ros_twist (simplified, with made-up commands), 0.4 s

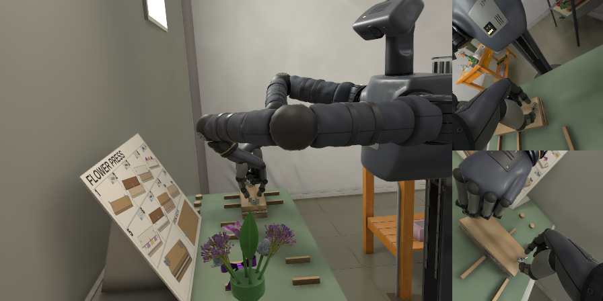R 476 -94 81, 0 -1 -100, 97 26 0, 10, tips 16 29 125, 15 65 126, 6 43 74, -10 40 66, -21 39 59. L 470 62 81, 0 0 -100, 97 25 0, 10, tips 14 -29 124, 15 -64 125, 6 -44 74, -10 -40 66, -21 -39 60. Base. Camera 486 1042 423, 5 -98 -21, -100 -3 -8

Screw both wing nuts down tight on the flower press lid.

right_twist: {linear: {x: 0.001, y: 0.002, z: 0.006}, angular: {x: 0.00, y: 0.00, z: 1.52}}
right_gripper: {position: 0.008}
right_thumb: {thumb_x: 0.000, thumb_y: 0.000, thumb_z: 0.000}
right_index: {index_x: 0.000, index_y: 0.000, index_z: 0.000}
right_middle: {middle_x: 0.000, middle_y: 0.000, middle_z: 0.000}
right_ring: {ring_x: 0.000, ring_y: 0.000, ring_z: 0.000}
right_little: {little_x: 0.000, little_y: 0.000, little_z: 0.000}
left_twist: {linear: {x: 0.002, y: -0.001, z: 0.005}, angular: {x: 0.00, y: 0.01, z: 1.55}}
left_gripper: {position: 0.005}
left_thumb: {thumb_x: 0.003, thumb_y: -0.006, thumb_z: 0.002}
left_index: {index_x: -0.001, index_y: 0.000, index_z: 0.000}
left_middle: {middle_x: 0.000, middle_y: 0.000, middle_z: 0.000}
left_ring: {ring_x: -0.001, ring_y: 0.000, ring_z: 0.002}
left_little: {little_x: 0.002, little_y: 0.000, little_z: 0.000}
cmd_vel: {linear: {x: 0.000, y: 0.000}, angular: {z: 0.000}}
